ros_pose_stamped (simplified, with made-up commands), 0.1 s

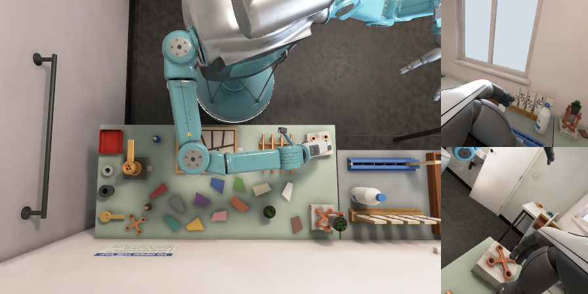R 501 84 86, -8 16 -98, 23 96 14, 45, tips 15 17 124, 21 76 125, 4 77 125. L 440 375 307, 38 -69 -61, -91 -41 -11, 96, tips 15 12 123, 21 -106 124, 4 -106 125. Base. Camera 496 -254 1111, -10 3 -99, 35 94 -1
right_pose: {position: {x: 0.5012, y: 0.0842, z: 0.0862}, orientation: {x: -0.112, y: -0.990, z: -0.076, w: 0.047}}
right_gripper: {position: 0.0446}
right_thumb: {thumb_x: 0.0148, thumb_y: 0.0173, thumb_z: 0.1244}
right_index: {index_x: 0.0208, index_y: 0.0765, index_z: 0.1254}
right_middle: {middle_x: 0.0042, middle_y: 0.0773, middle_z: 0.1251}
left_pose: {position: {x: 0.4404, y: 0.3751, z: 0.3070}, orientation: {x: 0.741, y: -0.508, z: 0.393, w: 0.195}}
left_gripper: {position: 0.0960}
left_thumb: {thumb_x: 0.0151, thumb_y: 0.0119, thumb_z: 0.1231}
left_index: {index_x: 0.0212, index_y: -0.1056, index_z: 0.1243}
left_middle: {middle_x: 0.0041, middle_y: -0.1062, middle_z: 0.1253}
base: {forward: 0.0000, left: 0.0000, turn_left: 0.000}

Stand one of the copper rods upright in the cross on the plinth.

right_pose: {position: {x: 0.4976, y: 0.0500, z: 0.0889}, orientation: {x: -0.111, y: -0.986, z: -0.105, w: 0.066}}
right_gripper: {position: 0.0280}
right_thumb: {thumb_x: 0.0148, thumb_y: 0.0261, thumb_z: 0.1244}
right_index: {index_x: 0.0208, index_y: 0.0688, index_z: 0.1255}
right_middle: {middle_x: 0.0041, middle_y: 0.0691, middle_z: 0.1251}
left_pose: {position: {x: 0.4403, y: 0.3751, z: 0.3070}, orientation: {x: 0.742, y: -0.508, z: 0.393, w: 0.195}}
base: {forward: 0.0000, left: -0.0002, turn_left: 0.000}
